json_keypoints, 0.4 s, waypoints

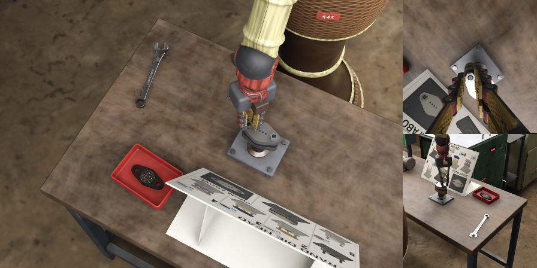R 538 -171 131, 0 0 -100, -55 83 0, 16. Camera 1139 -167 1356, -41 -8 -91, -15 99 -2
{"arm": {"points": [538.2, -170.9, 251.1, 548.4, -186.4, 131.1, 528.3, -156.2, 131.0]}}

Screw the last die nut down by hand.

{"arm": {"points": [537.7, -170.4, 250.2, 533.7, -183.3, 130.3, 541.3, -157.7, 130.2]}}
